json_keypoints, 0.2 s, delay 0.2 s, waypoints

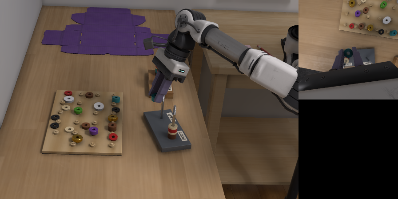R 655 163 153, 32 20 -92, 52 -85 0, 25. Base. Camera 570 1344 866, 7 -85 -52, -99 -12 6
{"arm": {"points": [615.6, 138.9, 264.4, 642.8, 182.0, 153.4, 666.3, 143.5, 153.4]}, "base": [0.0, 0.0, 0.000]}

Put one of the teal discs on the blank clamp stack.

{"arm": {"points": [575.9, 152.3, 261.4, 613.3, 190.5, 152.2, 629.7, 155.1, 152.4]}, "base": [0.3, 0.1, 0.000]}
